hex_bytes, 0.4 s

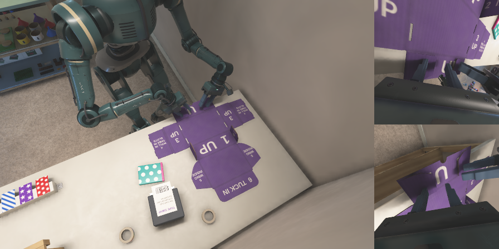R 28 881 553, 57 82 4, 76 -54 36, 43. L 129 881 601, -38 82 -42, -76 -54 -36, 42. Base. Camera 915, 4 88 48, 100 -4 0

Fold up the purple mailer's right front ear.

7C486B70181D8047FA97482B8766F08008008009B9800800800
